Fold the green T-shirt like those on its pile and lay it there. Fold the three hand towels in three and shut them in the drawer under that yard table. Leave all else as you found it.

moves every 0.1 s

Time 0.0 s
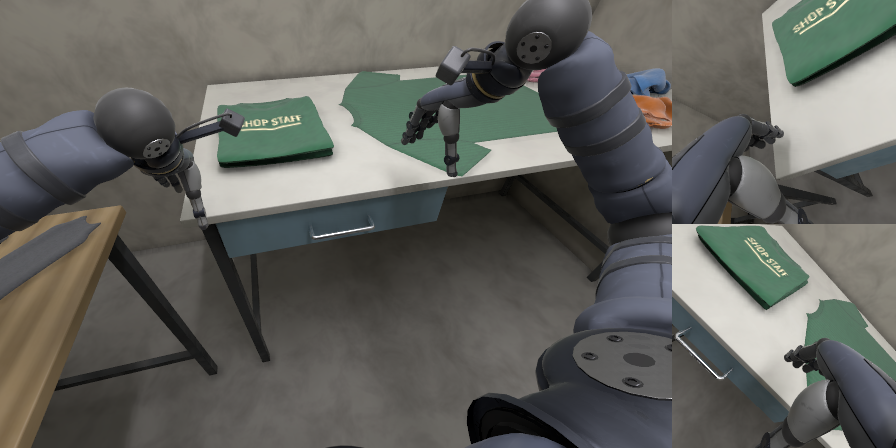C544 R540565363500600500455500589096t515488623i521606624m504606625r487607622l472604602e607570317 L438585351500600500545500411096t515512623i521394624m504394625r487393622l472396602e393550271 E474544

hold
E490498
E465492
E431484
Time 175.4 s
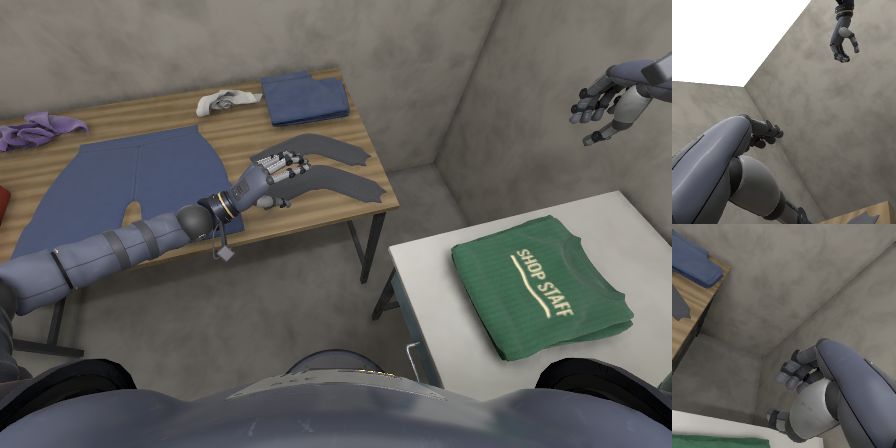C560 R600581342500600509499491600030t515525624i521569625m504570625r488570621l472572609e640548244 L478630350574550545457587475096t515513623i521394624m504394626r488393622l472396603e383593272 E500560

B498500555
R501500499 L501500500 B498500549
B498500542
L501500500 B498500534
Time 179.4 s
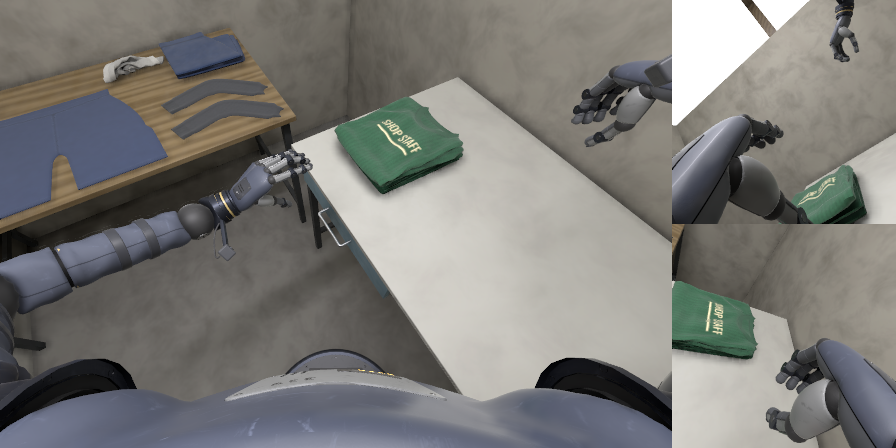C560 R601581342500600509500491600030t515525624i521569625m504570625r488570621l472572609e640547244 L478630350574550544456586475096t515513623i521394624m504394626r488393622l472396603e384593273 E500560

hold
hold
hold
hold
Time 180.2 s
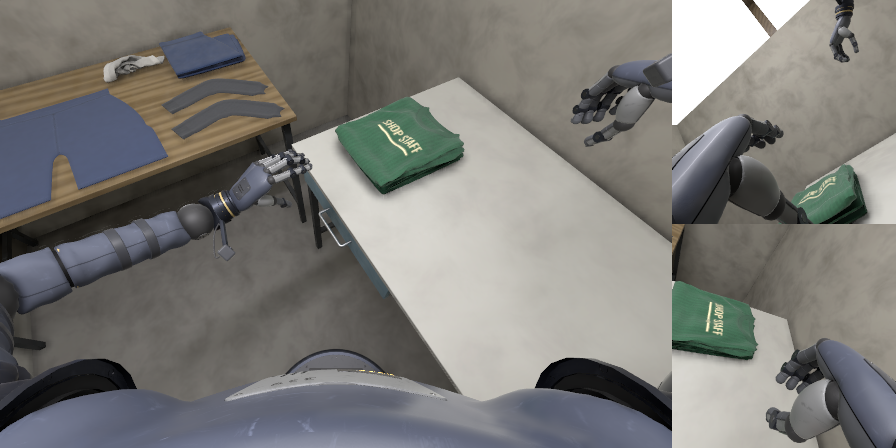C560 R601581342500600509500491600030t515525624i521569625m504570625r488570621l472572609e640547244 L478630350574550544457586475096t515513623i521394624m504394626r488393622l472396603e384593273 E500560

Li500499500
Lt520487503i501492497m500496499r500499500
Lt550458496i503481490m500485497r499491497l498497498
Lt559429477i505469479m500472491r498484493l496495497
Lt534412458i505471477m500462482r496471483l492488491
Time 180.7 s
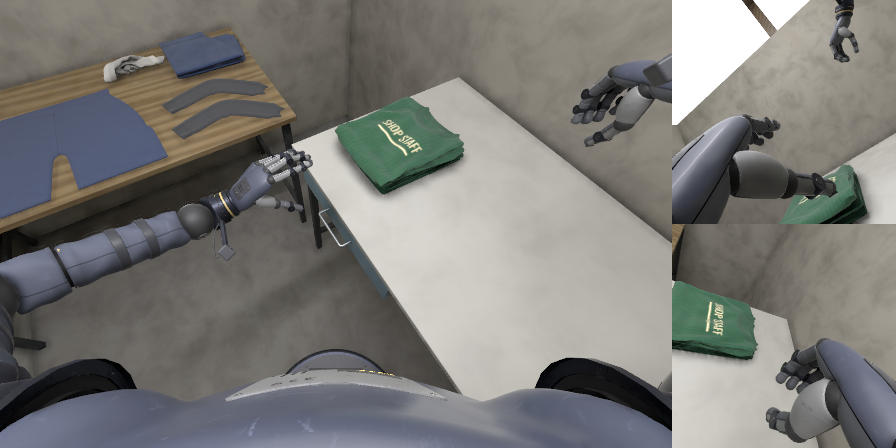C560 R601581342500600509500491600030t515525624i521569625m504570625r488570621l472572609e640547244 L478630350574550544457586475083t564476619i523377616m504378622r487385619l471395602e384593273 E500560

Lt494422455m500473484l490483485
Lt478451471m500484488r497485489l492486486
Lt483480488m500494493r499493494
Lt493494496i500507504m500501500r499497497l497495494
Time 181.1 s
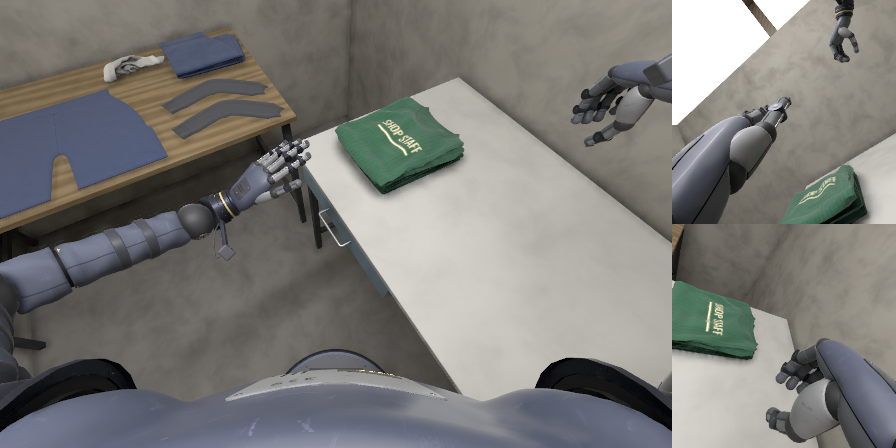C560 R601581342500600509500491600030t515525624i521569625m504570625r488570621l472572609e640547244 L478630350574550544457586475028t560399576i526361602m504349605r483360603l462381590e384593273 E500560

Lt501501501i498529511m501522513r501510507l499500500
Lt504504503i497550507m501548515r502535513l503518510
Lt502504504i497546498m501557504r503551506l506540510
Lt503504503r503545497l506544502
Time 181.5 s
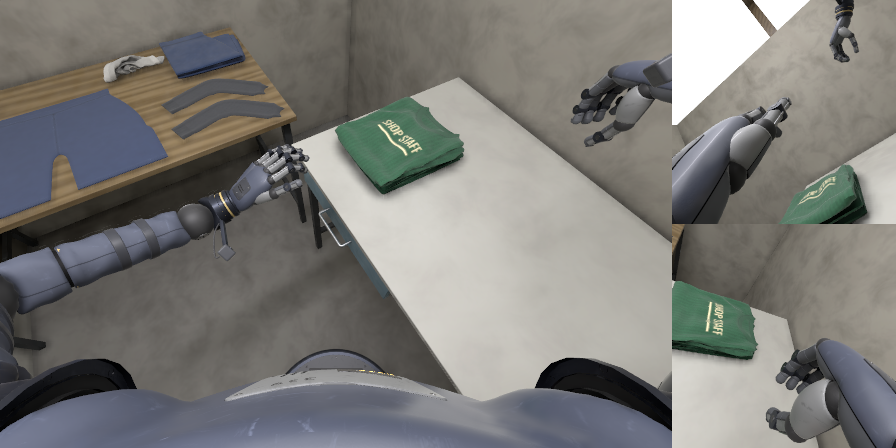C560 R601581342500600509500491600030t515525624i521569625m504570625r488570621l472572609e640547244 L478630350574550544457586475000t561401578i523408611m505396619r485394615l464399599e384593273 E500560

Lt503503501m500518494r502528491l504531492
Lt503502501i500504497m500507496l502514493
Ll501505496
Ll500502499
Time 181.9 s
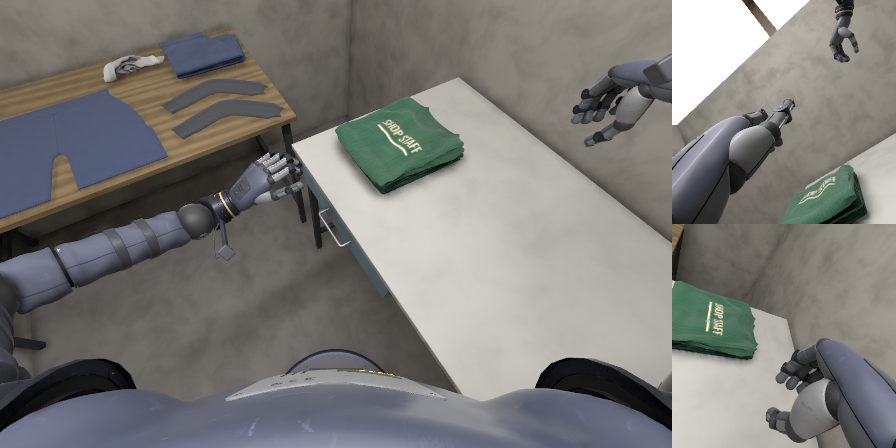C560 R601581342500600509500491600030t515525624i521569625m504570625r488570621l472572609e640547244 L478630350574550544457586475000t564404580i523419605m505415612r487422606l468431592e384593273 E500560

R500502500 L500503500
R500507500e500507500 L500507500e500507500
R500511500e500513500 L500511500e499512500
R500515500e500517500 L500514500e499515500
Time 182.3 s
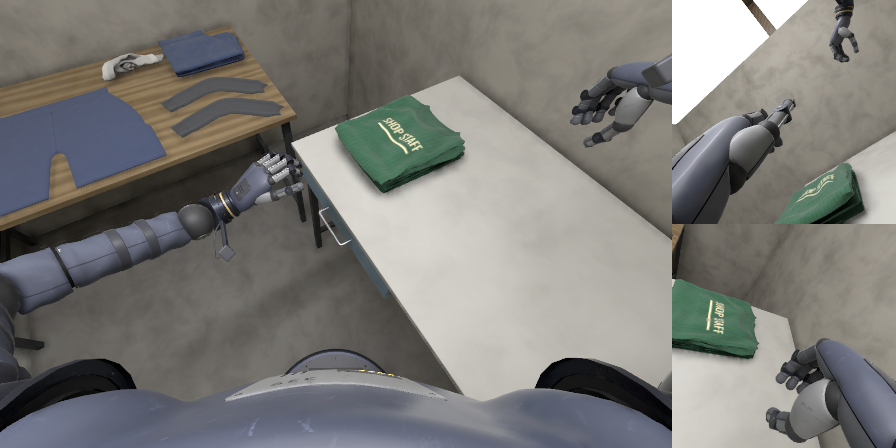C560 R601581342500600509500491600030t515525624i521569625m504570625r488570621l472572609e640547244 L478630350574550544457586475000t564404580i523419605m505416611r487422606l468432591e384593273 E500560

R500518500e500519500 L500518500e500518500
R500522500e500520500 L500522500e501521500
R500525500e500519499 L500525500e502523500
R500524500e500519499 L500524500e502522500
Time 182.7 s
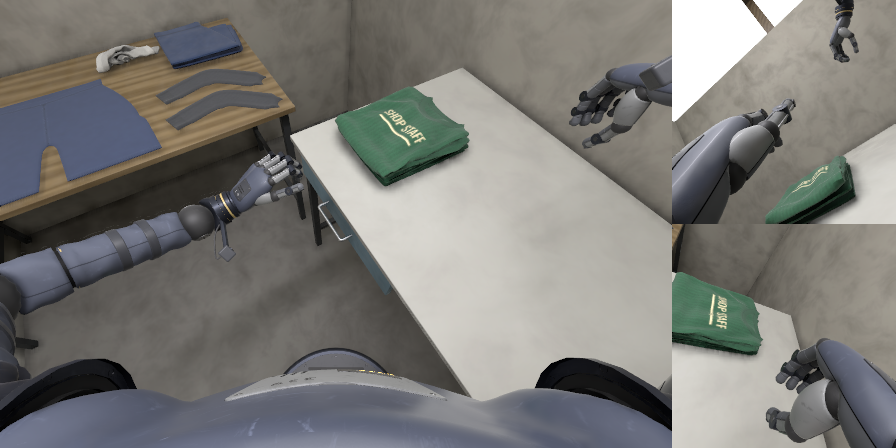C560 R601582342500600509500491600030t515525624i521569625m504570625r488570621l472572609e640547244 L478631350574550544457586475000t564404580i523419605m505416611r487422606l468432591e384593273 E500560

R500521500e500520500 L500521500e501520500
R500519500e500519500 L500519500e500519500
R500518500e500519500 L500518500e500519500
R500518500e500519500 L500517500e499518500
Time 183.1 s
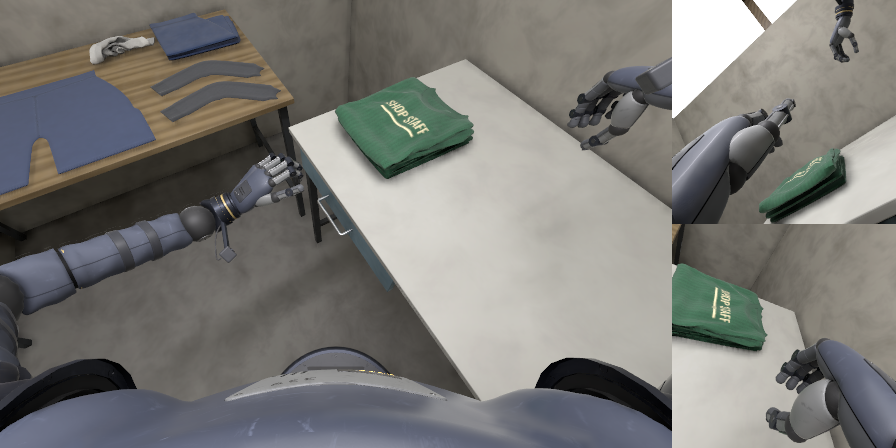C560 R601583342500600509500491600030t515525624i521569625m504570625r488570621l472572609e640547244 L478632350574550544457586475000t564404580i523419605m505416611r487422606l468432591e384594273 E500560

R500519500e500519500 L500519500e500519500
R500519500e500519500 L500519500e500519500
R500518500e500519500 L500519500e500519500
R500518500e500519500 L500518500e499519500
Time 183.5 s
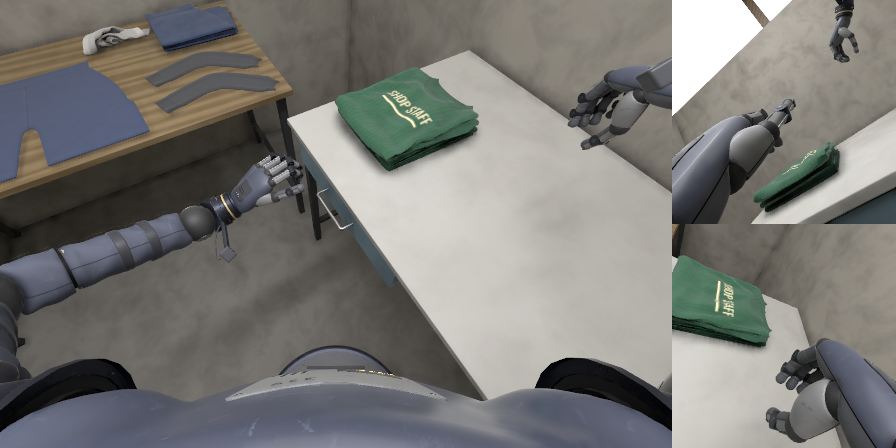C560 R601583342500600509500491600030t515525624i521569625m504570625r488570621l472572609e640547244 L478632350574550544457586475000t564404580i523419605m505416611r487422606l468432591e384594273 E500560

R500520499e500520500 L500520500e500520500
R500520499e500521500 L500520500e500520500
R500520500e500520500 L500521500e500520500
R500520500e500520500 L500519500e500520500
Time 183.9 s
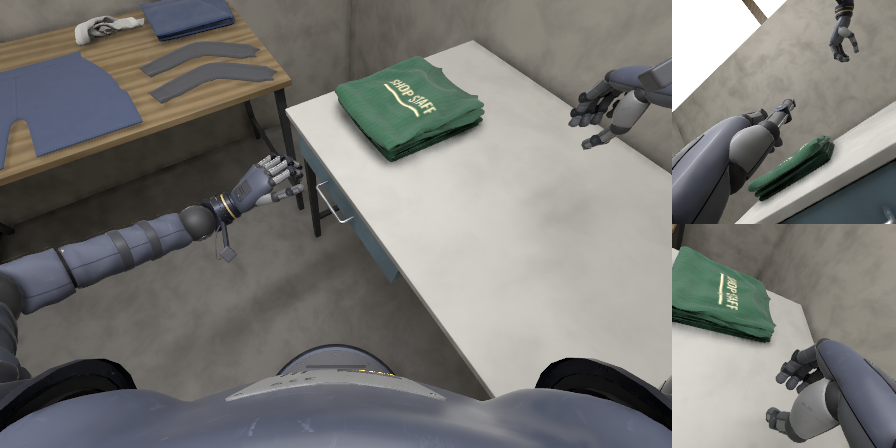C560 R601583342500600509500491600030t515525624i521569625m504570625r488570621l472572609e640547244 L478632350574550544457586475000t564404580i523419605m505416611r487422606l468432591e384593273 E500560

R500521500e500520500 L500520500e500520500
R500519500e500520500 L500519500e500520500
R500520500e500520500 L500520500e500520500
R500520500e500520500 L500520500e500520500
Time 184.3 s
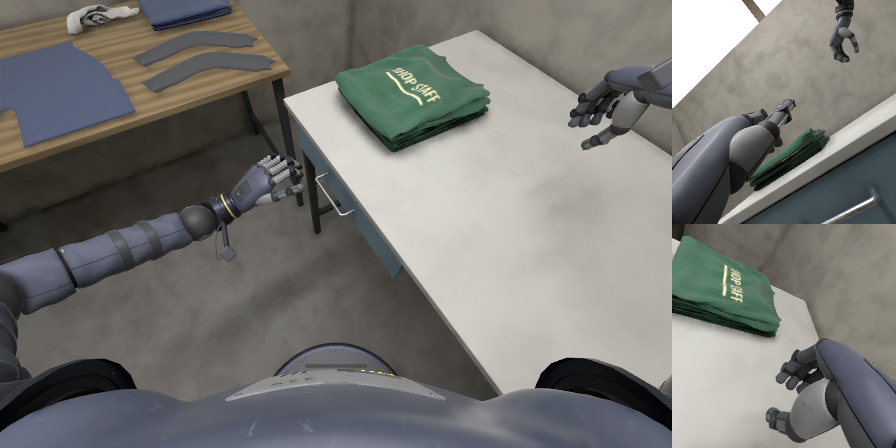C560 R601583342500600509500491600030t515525624i521569625m504570625r488570621l472572609e640547244 L478632350574550544457586475000t564404580i523419605m505416611r487422606l468432591e384594273 E500560

R500520500e500520500 L500520500e500520500
R500519500e500520500 L500519500e499519500
R500519500e500520500 L500520499e499520500
R500521500e500521500 L499521500e500521499
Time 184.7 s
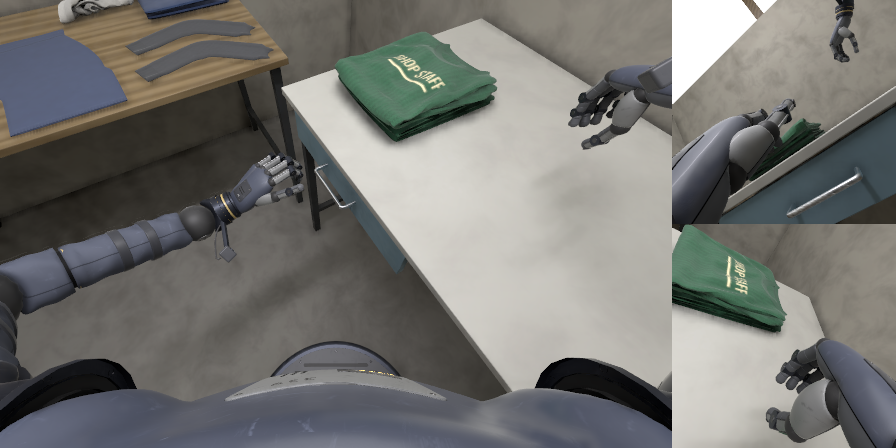C560 R601582342500600509500491600030t515525624i521569625m504570625r488570621l472572609e640547244 L478631350575550544457586475000t564404580i523419605m505416611r487422606l468432591e384593273 E500560

R500521500e500521500 L500521500e500521500
R499519500e500521500 L500520500e500520500
R499519500e500520501 L500518500e499520500
R500516500e500520501 L500516500e499519500
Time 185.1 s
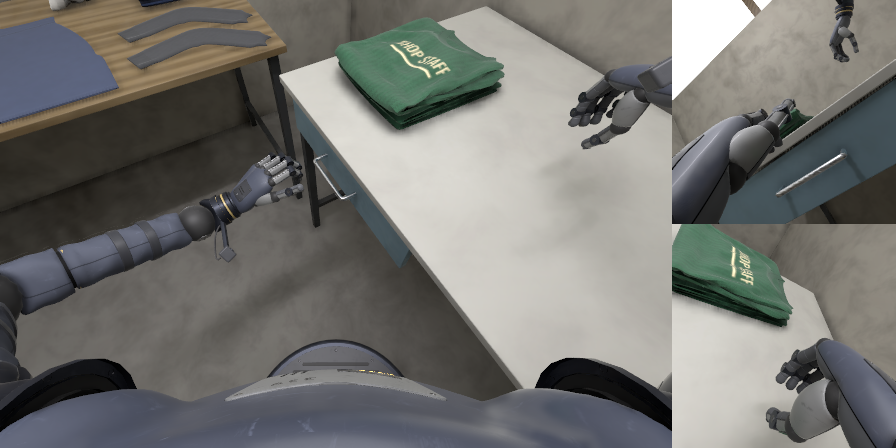C560 R601582342500600509500491600030t515525624i521569625m504570625r488570621l472572609e640547244 L478631350575550544457586475000t564404580i523419605m505416611r487422606l468432591e384593273 E500560

R500514500e500519501 L500513500e498516500
R500508500e500513501 L500509500e499510500
R500504500 Le500504500
hold
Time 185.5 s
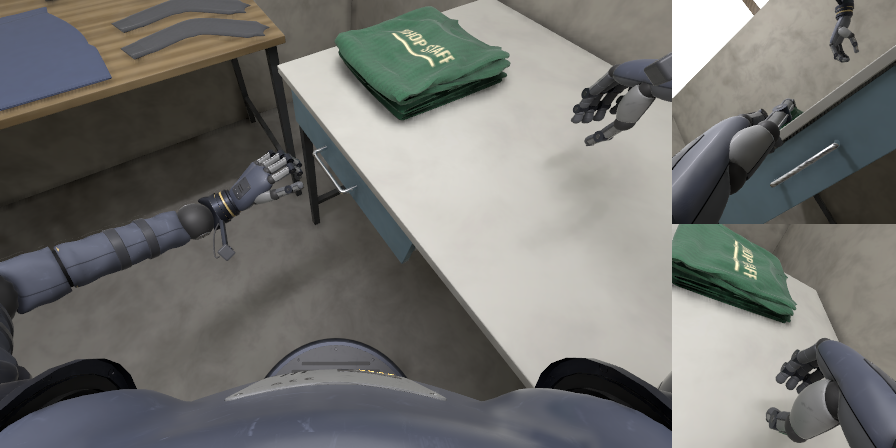C560 R601581342500600509500491600030t515525624i521569625m504570625r488570621l472572609e640547244 L478630350575550544457586475000t564404580i523419605m505416611r487422606l468432591e384592273 E500560

hold
hold
L500501500
Ll499502501
Ll500504502
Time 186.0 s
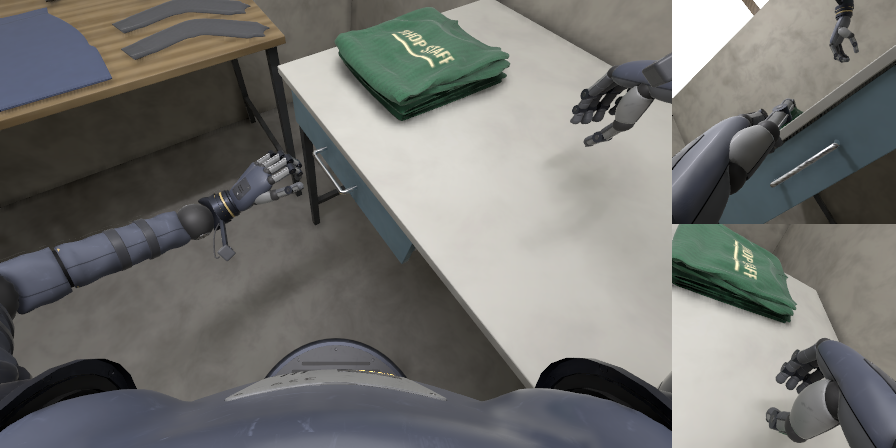C560 R601581342500600509500491600030t515525624i521569625m504570625r488570621l472572609e640547244 L478630350574550544457586475000t564404580i523419605m505416611r487422606l468432592e384593273 E500560

Ll502504502
Ll502504502
Ll502504502
Ll501504502
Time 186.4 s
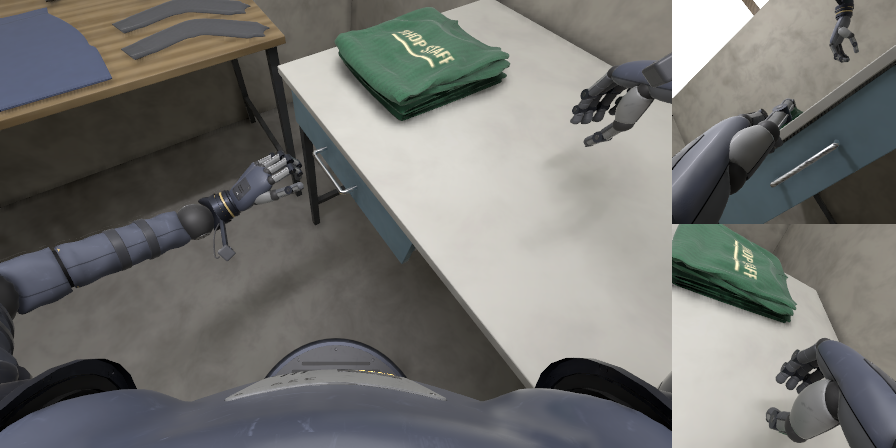C560 R601581342500600509500491600030t515525624i521569625m504570625r488570621l472572609e640547244 L478630350574550544457586475000t564404580i523419605m505416611r487422606l470438595e384593273 E500560

Ll501504502
Ll501504502
Ll501504502
Ll500504501
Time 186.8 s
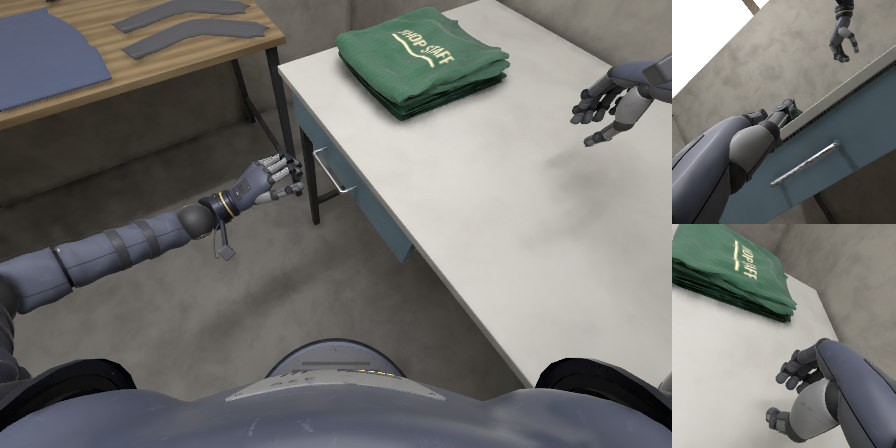C560 R601581342500600509500491600030t515525624i521569625m504570625r488570621l472572609e640547244 L478630350574550544457586475000t564404580i523419605m505416611r487422606l471443597e384593273 E500560

Ll500503502
hold
Ll500500502
Ll500498502
L501501501l500498502
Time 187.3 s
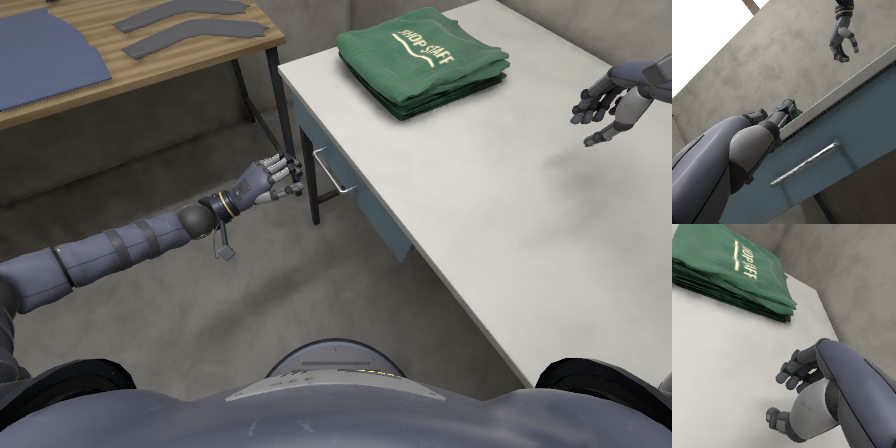C560 R601581342500600509500491600030t515525624i521569625m504570625r488570621l472572609e640547244 L478630350574550544457586475000t564404580i523419605m505416611r487422606l471443600e384593273 E500560

L503502502l500498502
L505504503l500498502
L506505504l500498502
L507505505l499498502
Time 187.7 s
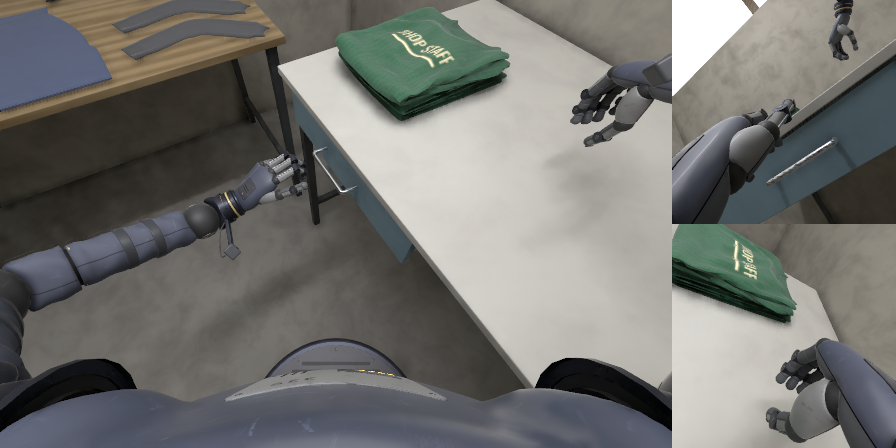C560 R601581342500600509500491600030t515525624i521569625m504570625r488570621l472572609e640547244 L481632351575550544457586475000t564404580i523419605m505416611r487422606l471441603e386594274 E500560

L509506506l499498502
L509506506l499497502
L509506506l500497502
L509506507l500497502
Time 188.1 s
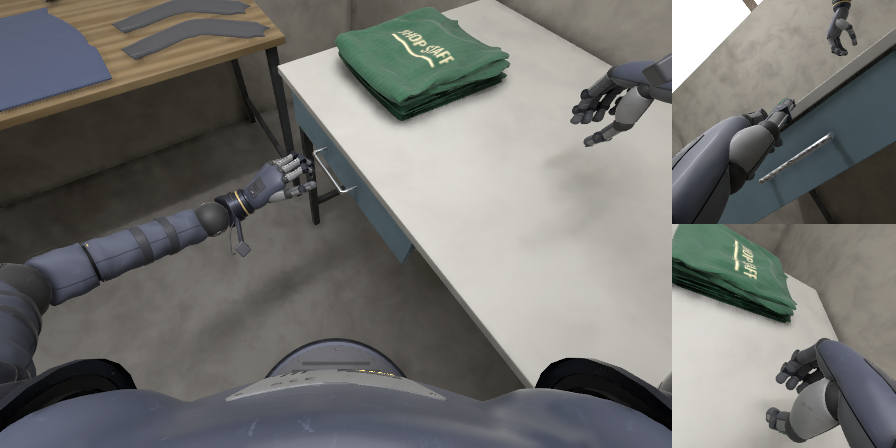C560 R601581342500600509500491600030t515525624i521569625m504570625r488570621l472572609e640547244 L485634354575550544457586475000t564404580i523419605m505416611r487422606l470437606e389597277 E500560

L510505506l500497502
L510505506l500497502
L510505506l499497501
L510505506l499496501
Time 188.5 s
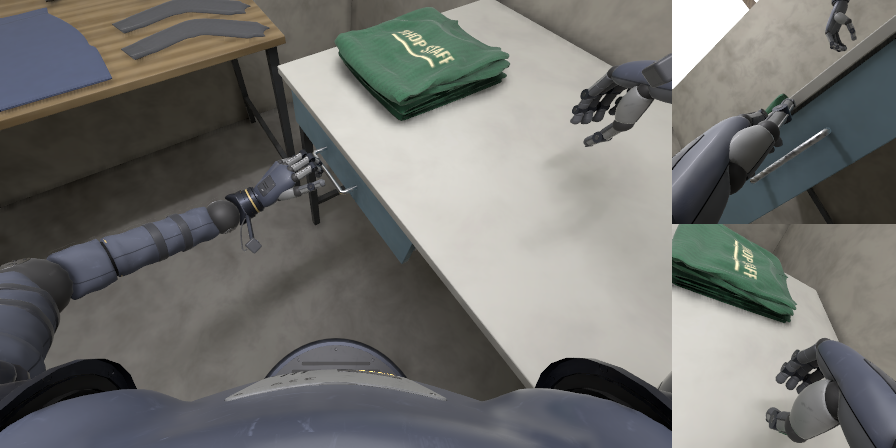C560 R601581342500600509500491600030t515525624i521569625m504570625r488570621l472572609e640547244 L489637357575550544457586475000t564404580i523419605m505416611r487422606l470433608e394599280 E500560

L511505506l499496501
L510504506
L510503506l500497501
L510503506l500497501
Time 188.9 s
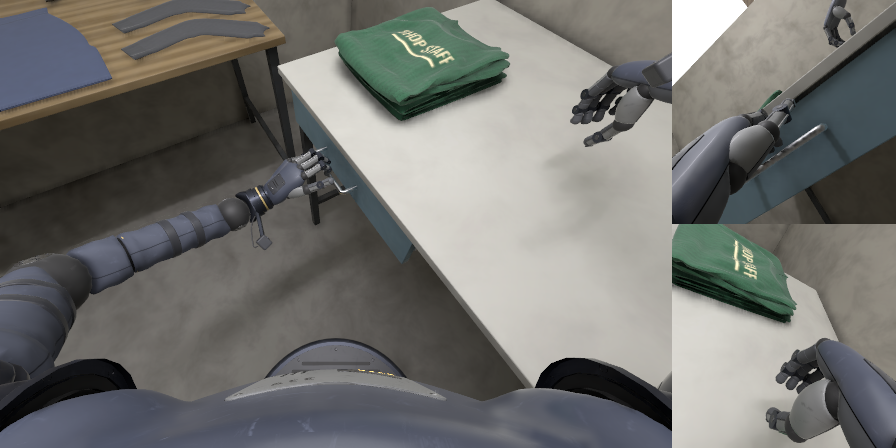C560 R601581342500600509500491600030t515525624i521569625m504570625r488570621l472572609e640547244 L494638360575550544457587475000t564404580i523419605m505416611r487422606l469428609e398601282 E500560

L511503506
L511505506l500499501
L511507506l499501501
L506509504
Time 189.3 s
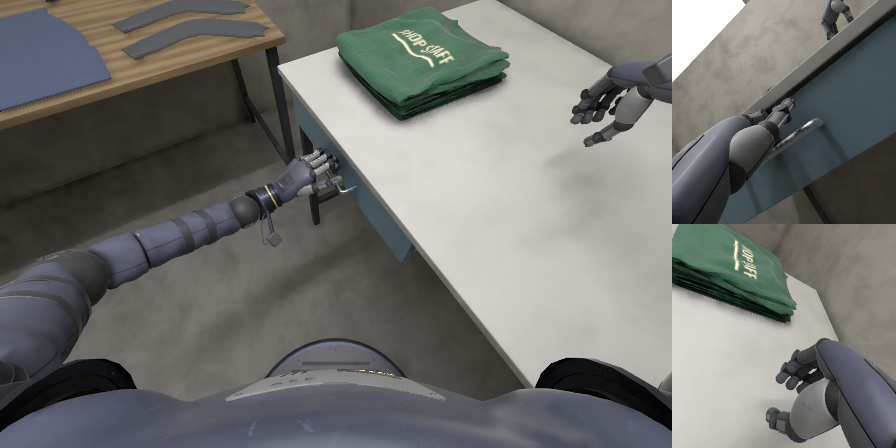C560 R601581342500600509500491600030t515525624i521569625m504570625r488570621l472572609e640547244 L498640362575550544457586475000t564404580i523419605m505416611r487422606l469426610e403603285 E500560

L502511501l499498501
L500512500l500496500
L499513499l500496500
L498514499l500497500
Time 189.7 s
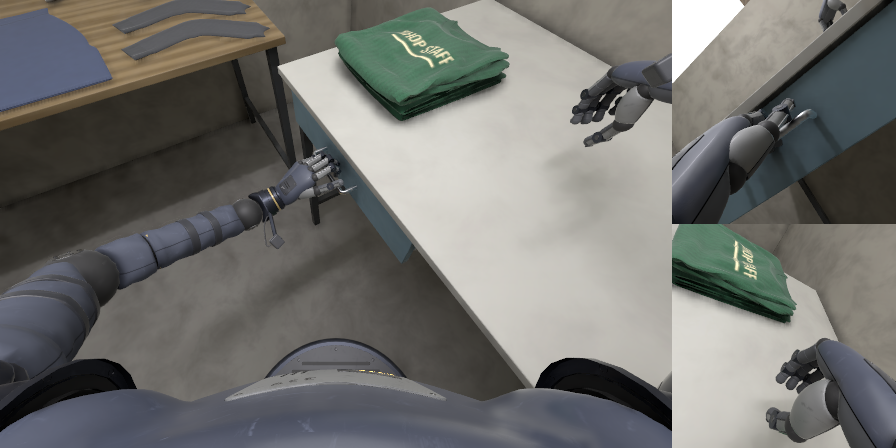C560 R601581342500600509500491600030t515525624i521569625m504570625r488570621l472572609e640547244 L498643363575550545457587476000t564404580i523419605m505416611r487422606l468413609e406604286 E500560

L498513499l500503501
L499512499l500505502
Ll499505502
L499510499497500499500l498505502
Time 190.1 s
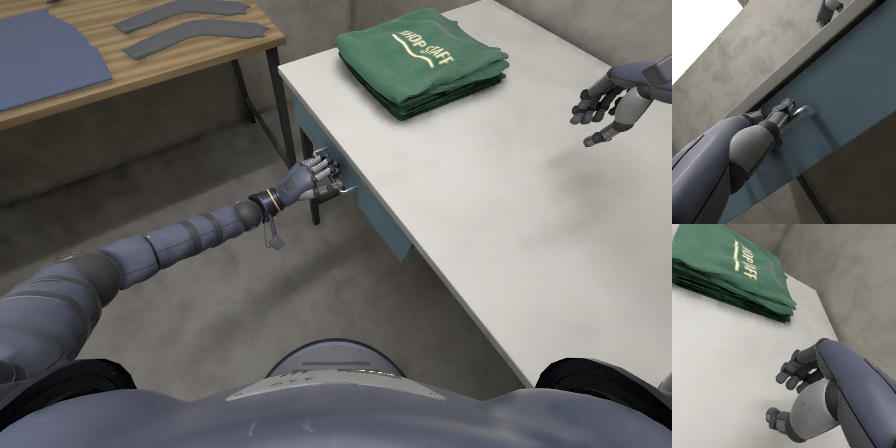C560 R601581342500600509500491600030t515525624i521569625m504570625r488570621l472572609e640547245 L498644363574549545456587477000t564404580i523419605m505416611r487422606l467404606e406605286 E500560

Ll498508503
hold
Li500505498m500505498r500505498l499511504
Li500513493m500515492r501513492l502521499
L499508499496500501500i500513493r501513492l503527487
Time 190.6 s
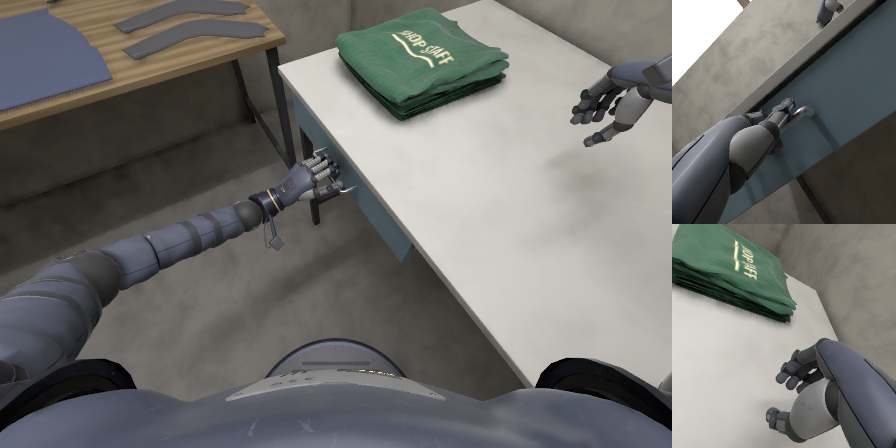C560 R601581342500600509500491600030t515525624i521569625m504570625r488570621l472572609e640547245 L498644363575549545456587477000t564404580i523425602m505422608r487427603l466407607e406605286 E500560

L498507499495500503500i500512492m500513491r500512491l502525484
L496505498496499502500i500499501m500511490r500499501
L493504497m500510489
L491504497m500508489
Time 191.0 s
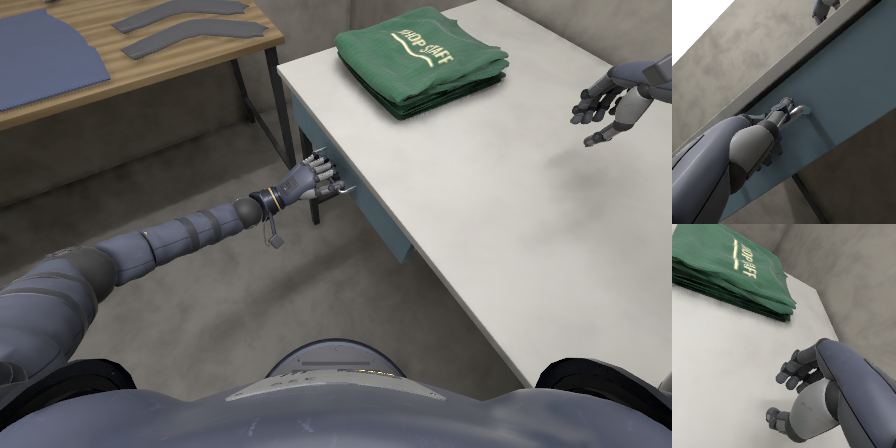C560 R600581342500600509500491600030t515525624i521569625m504570625r488570621l472572609e639547244 L499645362573554542452584474000t564403579i523431599m505438595r488434599l468427593e405603286 E500560

R498499500 L489503496m500506489
L489503496500498499500m500507488
L488503496m500507488
L488503495501498500500i500503498m500500499r500503498l501507494
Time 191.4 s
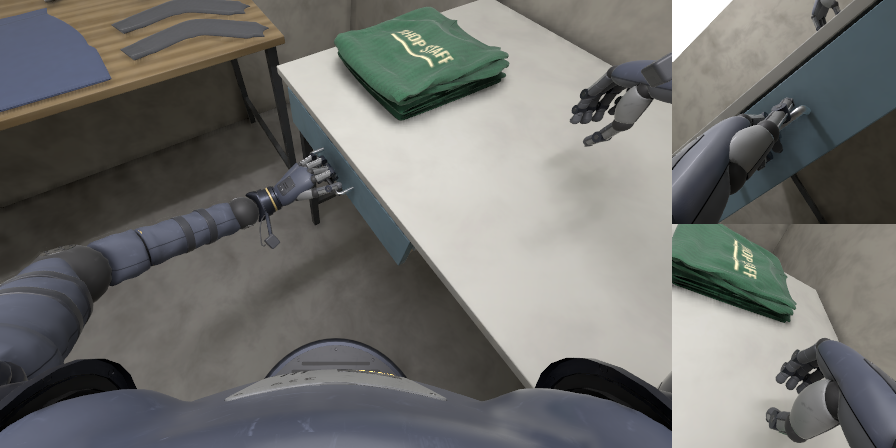C560 R600581342500600509500491600030t515525624i521569625m504570625r488570621l472572609e639547244 L497645361573555540452584474000t564403579i523429600m505446581r488432600l468428593e403602286 E500560

L486504494m500500499l501507494
L485504494i500504497m500501499r500504497l501506495
R500499499 L485503493i500504497m500501498r500504497
L483503492i499505496m500501498r500504496l500505497
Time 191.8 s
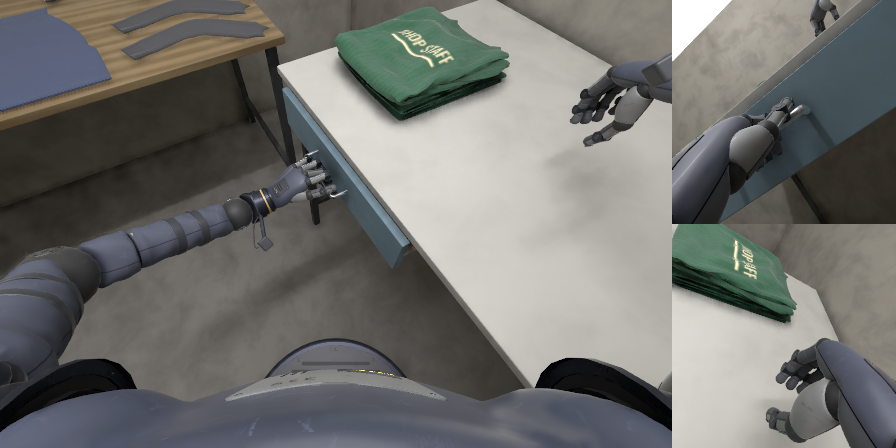C560 R600581342500600509500491600030t515525624i521569625m504570625r488570621l472572609e639547244 L494645359573556540451583475000t564403578i523434597m505446581r488436597l469432589e400601285 E500560

L480503490i499504496m500501498r500504497
L479502490i500503497m500501497r500503497
L478502489i500502498
L478502489i500502498m500501497r500502498
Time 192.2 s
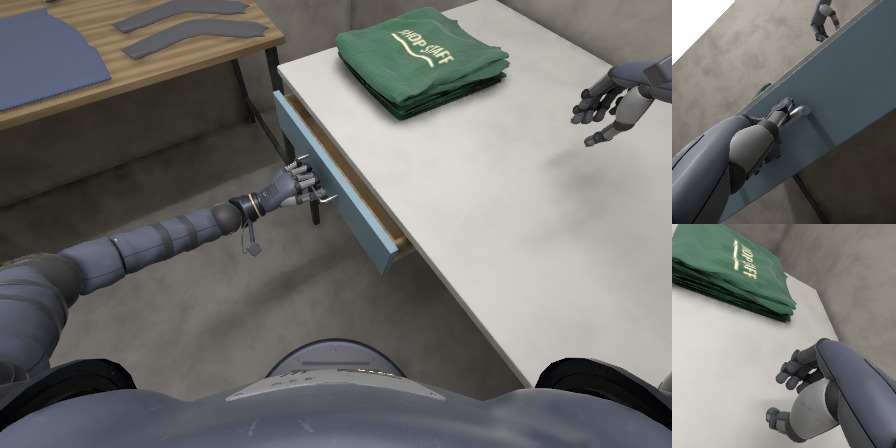C560 R601581342500600509500491600030t515525624i521569625m504570625r488570621l472572609e639547244 L488645356573556540450583475000t564403579i522438593m505446578r488440593l469433589e395599281 E500560

L477502489501497499500i500502498r500502498
L477502488i500502498m500501497r500502498
L476502488i500502498r500502498
L476501488i500502498r500502498
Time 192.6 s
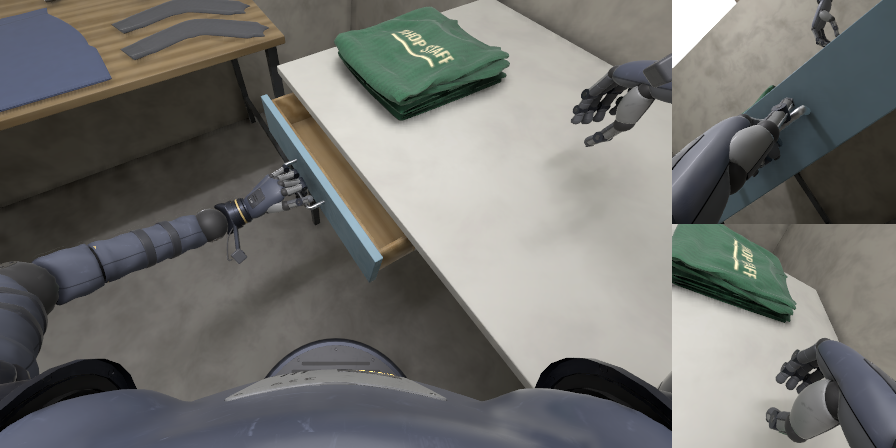C560 R601581342500600509500491600030t515525624i521569625m504570625r488570621l472572609e639547244 L480645351573556540450583475000t564403579i522441590m505446576r488443591l469433588e390597277 E500560

L476501488t500501501i500502498m500501497r500502498
L477501488501497499500i500502498r500502498
L477501488i500502498r500502498
L476501488i500502498m500501498r500502498
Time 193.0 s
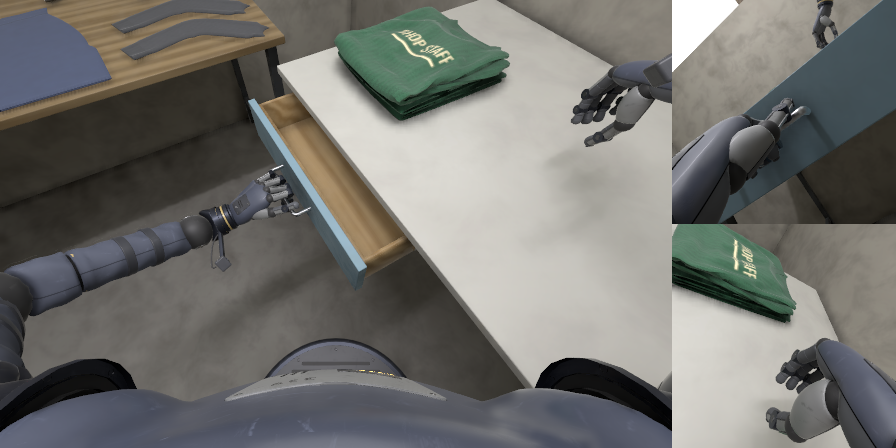C560 R601581342500600509500491600030t515525624i521569625m504570625r488570621l472572609e639547244 L473645347572556540450583474000t564403579i522443588m505446575r488445588l469434588e385595273 E500560

L476501488i500502498r500502498l500503498
L477500488501498499500i500502498m500500498r500502498
L477500489i500502498m500500498r500501498
L477500488i500502498m500500498r500501498
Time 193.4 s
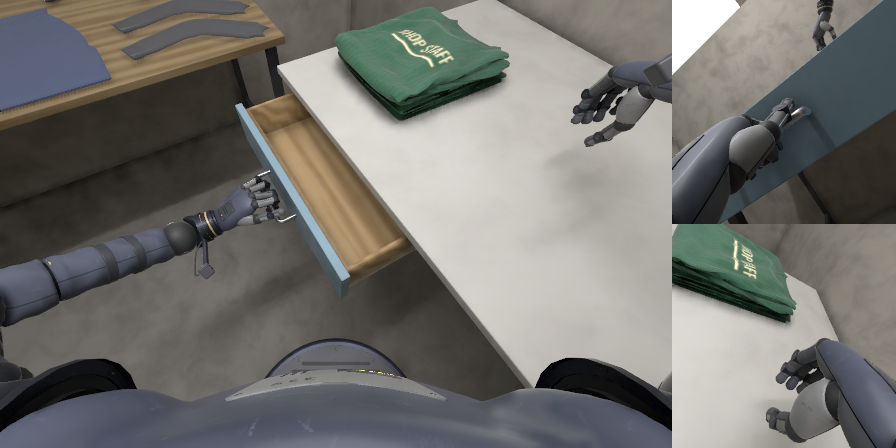C560 R601581342500600509500491600030t515525624i521569625m504570625r488570621l472572609e639547244 L466644343572557539450582474000t564404579i522445586m505446574r488447586l468435588e381592269 E500560

L477500488i500502498m500500498
L478500489i500502497m500500498r500501498
L480500490m500500498r500501498
L482499491m500500498r500501498
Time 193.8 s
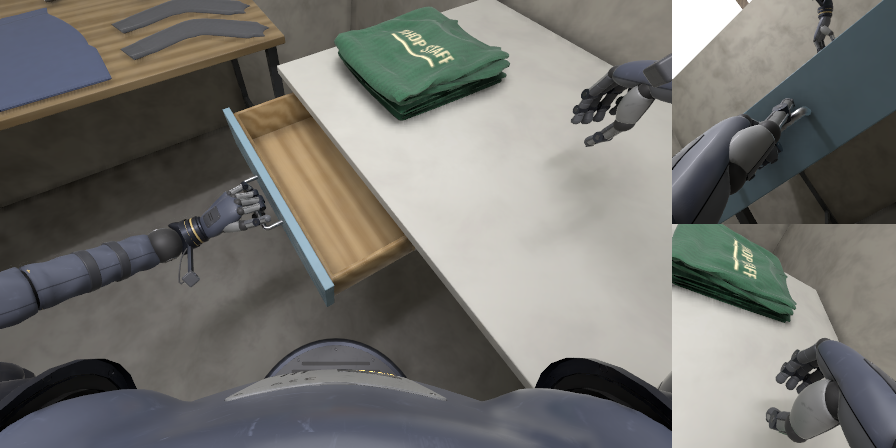C560 R601581342500600509500491600030t515525624i521569625m504570625r488570621l472572609e640547244 L459644339572557539450582474000t564404579i522446583m505445573r488448584l469435588e377589265 E500560

L485499493i500501497m500500498r500501498
L487499495m500500498r500501498
L490499496m500500498r500501498
Li500501497m500500498r500501498
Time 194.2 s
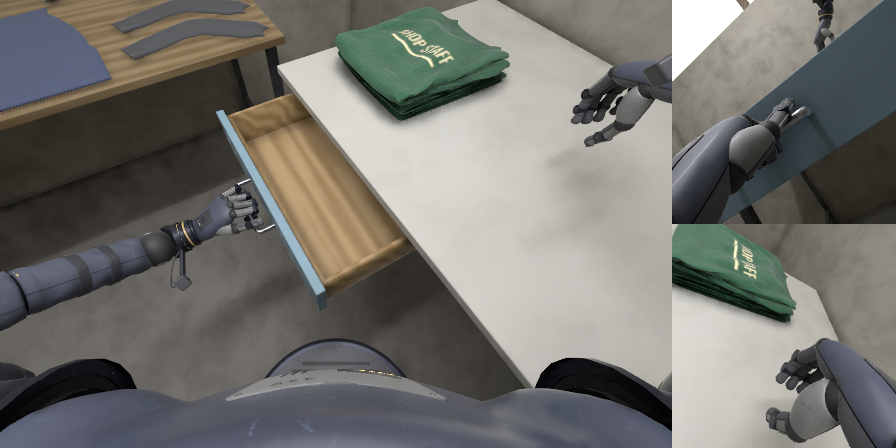C560 R601581342500600509500491600030t515525624i521569625m504570625r488570621l472572609e639547244 L456644337572557539450582473000t564404579i522447581m505445571r488449581l469436587e376588263 E500560

Lm500500498r500501498
Lm500500498r500501498
Li500501497m500500498r500501498
L492500497m500500498r500501498
L490500496m500500498r500501498l500501499
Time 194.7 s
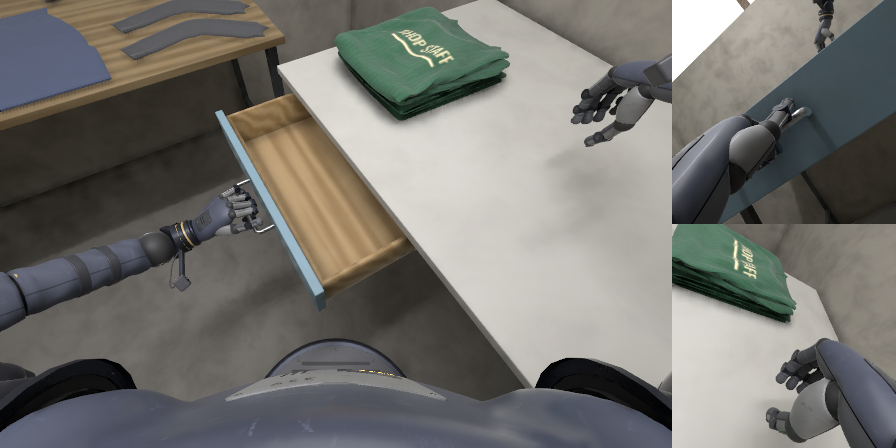C560 R601581342500600509500491600030t515525624i521569625m504570625r488570621l472572609e639547244 L456644337572557539450582473000t565404579i522447579m505445570r488450579l469436587e376588263 E500560

L488500495501498500500i500501498m500500498r500501498
L488500495r500501498
L489500495501499499500i500501498m500500498r500501498l500501499
L489500495501499499500i500501498r500501498
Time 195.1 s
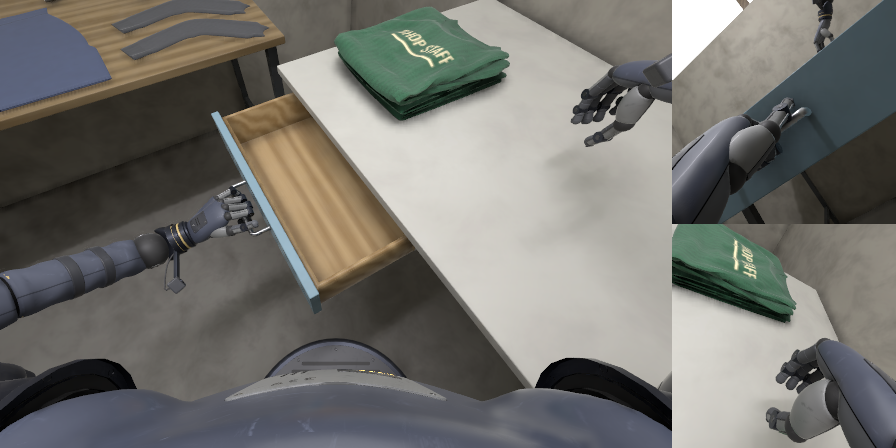C560 R601581342500600509500491600030t515525624i521569625m504570625r488570621l472572609e639547244 L454644336572557539449582473000t565404579i522447578m505445570r488450578l469437587e375587262 E500560

L488500495r500501498l500501499
L488500495501499500500i500501498m500500498r500501498l500501499
L489500495r500501498
L489500495i500501498r500501498l500501499
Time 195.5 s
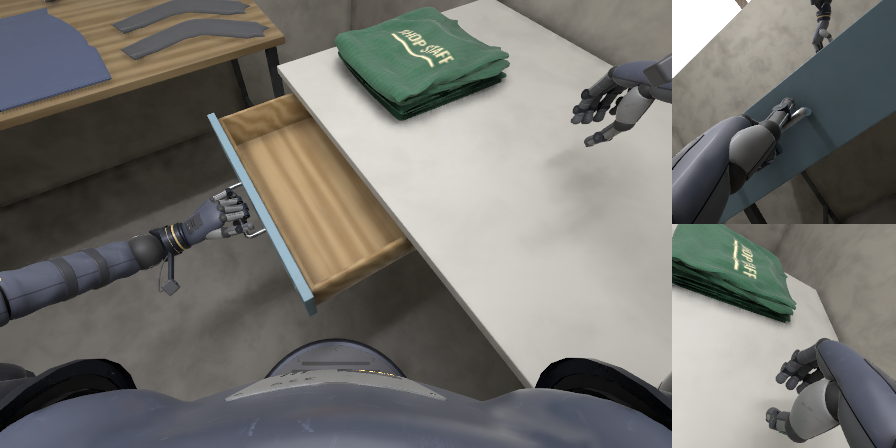C560 R601581342500600509500491600030t515525624i521569625m504570625r488570621l472572609e639547244 L452644334571558539448581473000t565404579i522447577m505445569r488451576l469437586e374585261 E500560

L488500495501499499500m500500498r500501498
L488500495i500501498r500501498l500501499
L488500495500499500500r500501498
L489500495i500501498m500500498r500501498l500501499
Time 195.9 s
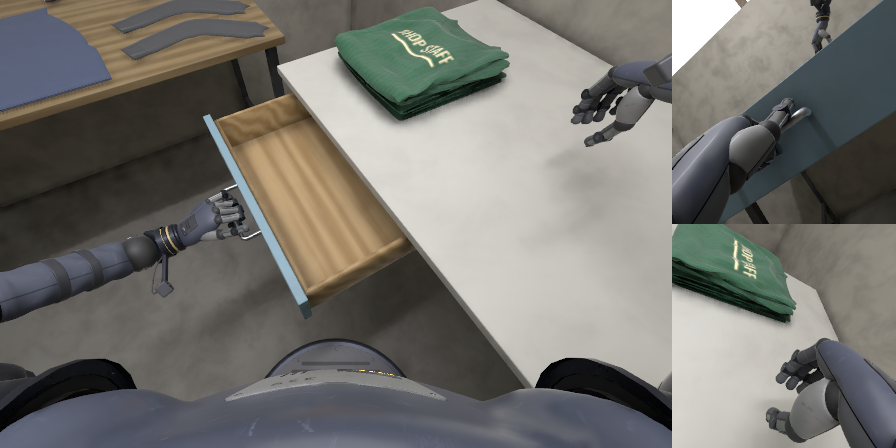C560 R601581342500600509500491600030t515525624i521569625m504570625r488570621l472572609e639547244 L449644333571560538447580473000t565404579i522447577m505446569r488451575l469438586e373584260 E500560

L489500496
L489500496501499499500i500501498r500501498l500501499
L488500495m500500498
L488500495500500500500i500501498r500501498l500501499
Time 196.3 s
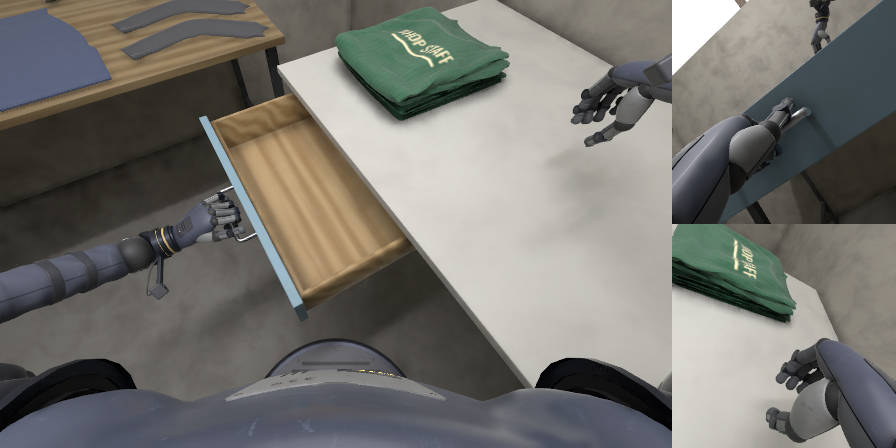C560 R601581342500600509500491600030t515525624i521569625m504570625r488570621l472572609e639547244 L447644332571560537447580473000t564404579i522448576m505446569r488452574l469439585e372583259 E500560

L488500495
L488500496i500501498m500500498r500501498
L488500496500500500500l500501499
L488500496i500501498
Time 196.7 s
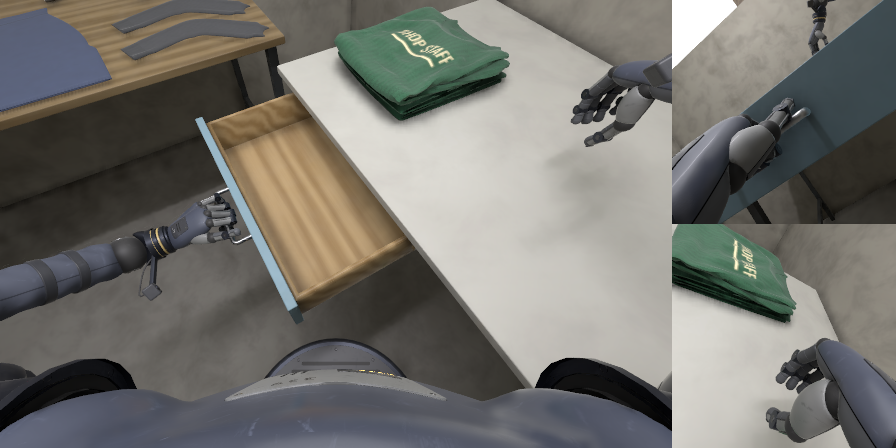C560 R601581342500600509500491600030t515525624i521569625m504570625r488570621l472572609e639547244 L445644331570562535445579472000t564404579i522448576m505446568r488452573l469440585e371581259 E500560

L488500496500500500500m500500498r500500498
L488500496i500501498l500501499
L488500496500499500500
L488500496500499500500m500500498r500500498
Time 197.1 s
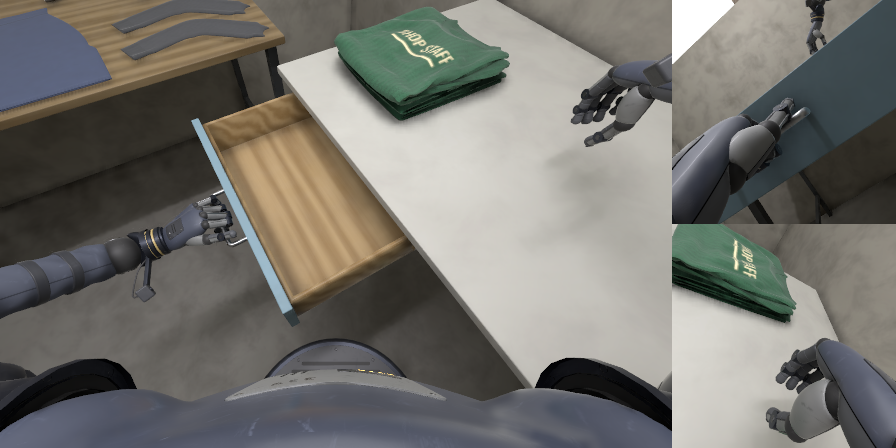C560 R601581342500600509500491600030t515525624i521569625m504570625r488570621l472572609e639547244 L443644329569563535443577472000t564404579i522448575m505447568r488452572l469440584e370580258 E500560

L488500496500500500500i500501498l500501499
L488499496500500500500
L488499496500500500500r500500498
L488499496500500500500i500501498m500500498l500501499
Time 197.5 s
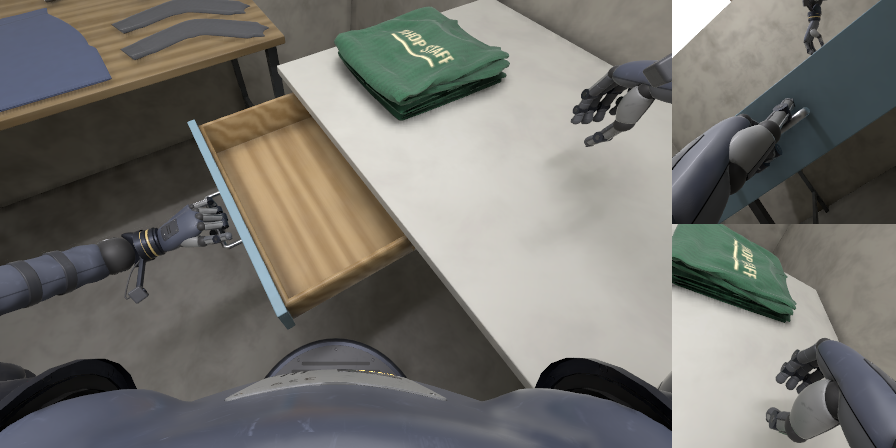C560 R601581342500600509500491600030t515525624i521569625m504570625r488570621l472572609e639547244 L441644328568565533441576472000t564404579i522448575m505447568r488451570l469441583e369578257 E500560

L489499496r500500498
L489499496501500500500r500500498
L488499496i500501498m500500498l500501499
L488499495r500500498
